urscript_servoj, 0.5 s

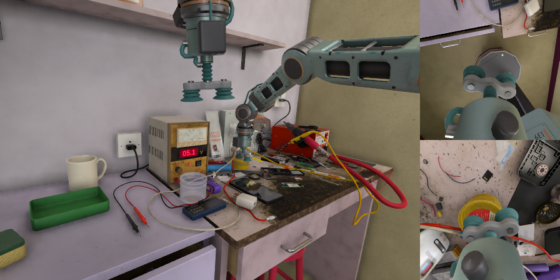R joints 103 25 -35 49 -43 -46 117, 599 -587 32, 0 -1 -100, -90 43 0, 40. L joints 131 2 76 94 64 -40 141, 454 -60 286, -1 -14 -99, -74 -67 10, 40. Torso joints 596. Camera 279 229 298, 49 -84 -21, -86 -51 4
servoj([1.8015, 0.4384, -0.6137, 0.8496, -0.7486, -0.8037, 2.0427]) # right
rq_move(0) # right
servoj([2.2879, 0.0413, 1.3184, 1.6339, 1.1158, -0.6944, 2.4540]) # left
rq_move(0) # left
set_torso([0.596])

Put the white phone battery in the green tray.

servoj([1.8689, 0.3698, -0.7570, 0.9509, -0.8817, -0.7414, 1.7604]) # right
servoj([2.2873, 0.0384, 1.3165, 1.6292, 1.1158, -0.6958, 2.4516]) # left
